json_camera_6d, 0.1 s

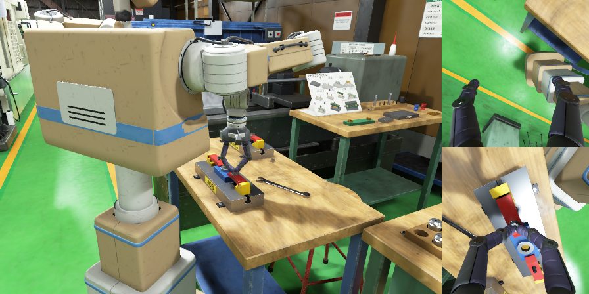R 47 70 1009, -1 94 35, -100 -1 -1, 2, tips 0 -9 143, 0 9 144. L -428 -167 1284, -1 94 35, 86 19 -47, 126, tips 0 75 146, 0 -74 147. Base. Camera 520, 1 -94 -35
{"right": {"position": [0.047, 0.070, 1.009], "rotation": [0.001, 0.352, -0.936, -1.000, -0.013, -0.006], "gripper": 0.002, "thumb": [0.000, -0.009, 0.143], "index": [0.000, 0.009, 0.144]}, "left": {"position": [-0.428, -0.167, 1.284], "rotation": [0.503, -0.295, 0.813, 0.864, 0.187, -0.467], "gripper": 0.126, "thumb": [0.000, 0.075, 0.146], "index": [0.000, -0.074, 0.147]}, "base": [0.000, 0.000, 0.000]}

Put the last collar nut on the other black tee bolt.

{"right": {"position": [0.048, 0.073, 1.010], "rotation": [0.001, 0.350, -0.937, -1.000, -0.013, -0.006], "gripper": 0.000, "thumb": [0.000, 0.013, 0.131], "index": [0.000, -0.024, 0.123]}, "left": {"position": [-0.428, -0.167, 1.284], "rotation": [0.503, -0.294, 0.813, 0.864, 0.187, -0.467], "gripper": 0.126, "thumb": [0.000, 0.075, 0.146], "index": [0.000, -0.074, 0.147]}, "base": [0.000, 0.000, 0.000]}
